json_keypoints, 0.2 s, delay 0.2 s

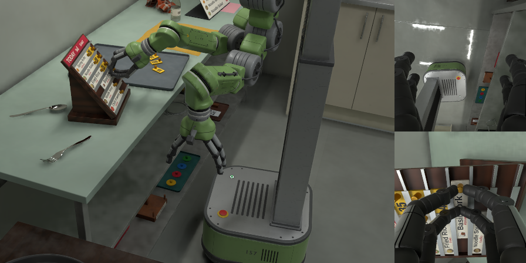R 577 174 118, 78 8 -62, -61 -5 -79, 4, tips 18 -9 146, 18 11 146, -18 5 145, -18 -5 145. L 186 584 90, 0 0 -100, 100 -8 0, 126, tips 18 74 147, 18 -74 147, -18 -74 147, -18 74 147. Base. Camera -12 1671 927, 15 -82 -56, -98 -21 4
{"right": {"points": [482.5, 163.9, 192.2, 583.9, 174.4, 127.7, 569.2, 173.2, 108.9], "thumb": [18.0, -9.1, 146.0], "index": [18.4, 10.8, 146.1], "middle": [-18.4, 5.0, 145.3], "ring": [-18.4, -5.1, 145.3]}, "left": {"points": [186.4, 583.2, 209.7, 259.3, 577.8, 89.7, 113.6, 589.3, 89.7], "thumb": [18.4, 74.0, 146.6], "index": [18.4, -74.1, 146.5], "middle": [-18.4, -74.1, 146.5], "ring": [-18.4, 74.1, 146.5]}, "base": [0.0, 0.0, 0.000]}

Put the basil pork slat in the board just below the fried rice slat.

{"right": {"points": [475.5, 218.8, 193.2, 575.6, 229.9, 127.1, 563.3, 228.9, 111.4], "thumb": [18.1, 7.3, 137.3], "index": [18.4, -15.0, 132.1], "middle": [-18.4, -17.1, 132.6], "ring": [-18.4, 17.1, 132.5]}, "left": {"points": [185.8, 583.1, 209.8, 258.8, 577.6, 89.9, 113.2, 589.1, 89.8]}, "base": [0.1, 0.1, 0.000]}
